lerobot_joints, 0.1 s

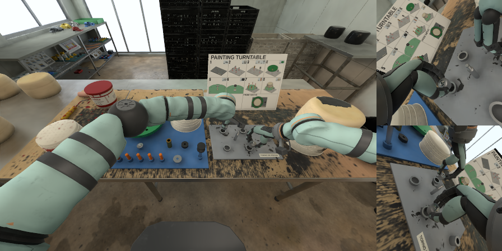R joints 45 88 -48 124 82 -51 40, 451 -279 920, 0 0 -100, 87 50 0, 21, tips 14 22 104, 20 56 105, 5 55 105. L joints 98 7 -84 61 80 -63 73, 550 -178 920, 0 0 -100, -87 50 0, 21, tips 13 -22 104, 20 -56 105, 5 -56 105. Torso joints 239. Base. Head 0 40. Camera 146 -3 1363, 67 0 -74, 0 -100 0
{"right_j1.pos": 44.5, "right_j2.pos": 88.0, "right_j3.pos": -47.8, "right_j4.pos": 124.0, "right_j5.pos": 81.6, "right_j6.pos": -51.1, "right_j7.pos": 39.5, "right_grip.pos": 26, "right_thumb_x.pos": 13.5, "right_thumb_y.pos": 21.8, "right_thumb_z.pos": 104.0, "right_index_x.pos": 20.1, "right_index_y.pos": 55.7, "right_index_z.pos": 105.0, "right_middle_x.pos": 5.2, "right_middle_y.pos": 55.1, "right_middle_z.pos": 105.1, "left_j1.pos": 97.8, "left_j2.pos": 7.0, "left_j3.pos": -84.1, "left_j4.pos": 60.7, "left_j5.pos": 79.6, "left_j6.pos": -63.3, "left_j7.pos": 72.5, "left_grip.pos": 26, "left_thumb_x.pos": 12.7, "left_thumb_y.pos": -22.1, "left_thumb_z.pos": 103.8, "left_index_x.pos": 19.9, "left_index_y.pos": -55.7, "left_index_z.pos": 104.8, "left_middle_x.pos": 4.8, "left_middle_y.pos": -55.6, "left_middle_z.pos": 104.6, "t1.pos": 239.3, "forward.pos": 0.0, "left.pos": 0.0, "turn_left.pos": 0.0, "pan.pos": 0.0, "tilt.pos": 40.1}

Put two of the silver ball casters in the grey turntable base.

{"right_j1.pos": 44.8, "right_j2.pos": 87.8, "right_j3.pos": -47.8, "right_j4.pos": 124.2, "right_j5.pos": 81.6, "right_j6.pos": -51.6, "right_j7.pos": 40.1, "right_grip.pos": 7, "right_thumb_x.pos": 14.3, "right_thumb_y.pos": 36.5, "right_thumb_z.pos": 99.8, "right_index_x.pos": 19.0, "right_index_y.pos": 48.7, "right_index_z.pos": 103.2, "right_middle_x.pos": 4.8, "right_middle_y.pos": 48.2, "right_middle_z.pos": 102.8, "left_j1.pos": 97.8, "left_j2.pos": 7.5, "left_j3.pos": -84.2, "left_j4.pos": 61.5, "left_j5.pos": 79.5, "left_j6.pos": -63.5, "left_j7.pos": 72.9, "left_grip.pos": 8, "left_thumb_x.pos": 13.3, "left_thumb_y.pos": -36.1, "left_thumb_z.pos": 99.8, "left_index_x.pos": 18.9, "left_index_y.pos": -48.2, "left_index_z.pos": 102.8, "left_middle_x.pos": 4.7, "left_middle_y.pos": -48.8, "left_middle_z.pos": 101.8, "t1.pos": 239.3, "forward.pos": 0.0, "left.pos": 0.0, "turn_left.pos": 0.0, "pan.pos": -0.1, "tilt.pos": 40.1}
